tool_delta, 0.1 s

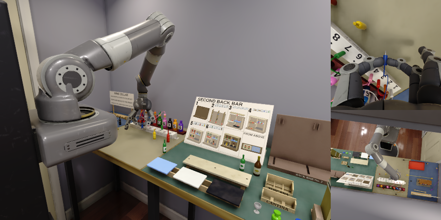R -143 352 990, -4 99 -11, -98 -6 -19, 4, tips 0 -16 159, 30 94 176, 0 11 161, -30 94 177. Base. Camera 1275, 0 25 97, 100 -1 0

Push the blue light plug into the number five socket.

R498486495502482496496t500514492i500500500m500478485r500500500 B500500500
